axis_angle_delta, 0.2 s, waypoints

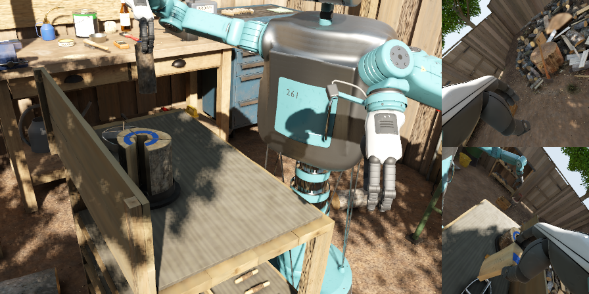R 424 -382 334, 3 -1 -100, 51 86 1, 42, tips 15 18 124, 21 75 125, 4 74 125. L 586 351 243, 3 9 -100, -87 -48 -7, 47, tips 16 -15 125, 21 -78 126, 4 -78 126. Base. Camera 1174 482 620, -69 -54 -48, -62 78 2

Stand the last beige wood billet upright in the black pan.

right position: 3.1 4.8 0.0; rotation: 0.32 -0.29 -0.90 1.7; gripper: 2.7; thumb: 0.2 2.1 -0.5; index: -0.1 -1.5 -0.3; middle: 0.0 -0.8 -0.2
left position: 0.0 0.0 0.0; gripper: 4.8; thumb: 0.0 0.0 0.0; index: 0.0 -0.1 0.0; middle: 0.0 0.0 0.0
base: 0.0 0.0 0.0
